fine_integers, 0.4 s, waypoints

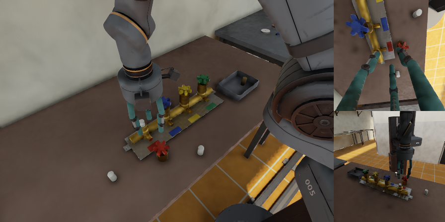R 471 -230 129, 1 -1 -100, -96 28 -1, 58. Base. Camera 364 92 552, 10 -67 -74, -99 -9 -6
47100,-22970,12913,-18805,25136,-160,5825,0,0,0

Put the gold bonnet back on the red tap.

43710,-19192,10933,-18825,25147,-47,5826,-11,-8,1
